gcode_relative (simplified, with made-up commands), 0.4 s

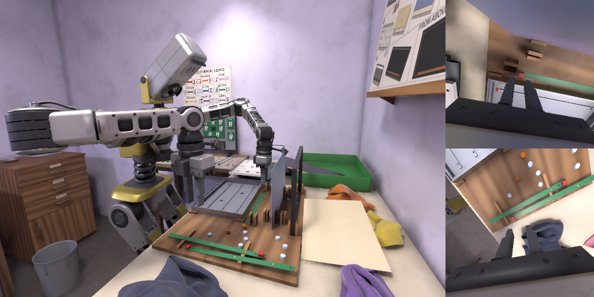R 324 -322 163, 0 0 -100, 93 -36 0, 26. L 457 117 66, -1 0 -100, -11 -99 0, 21. Base. Camera 550 -805 401, -28 94 -20, 96 28 -4

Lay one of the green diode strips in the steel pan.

T2 G91 G1 X-2.3 Y-3.1 Z-24.5
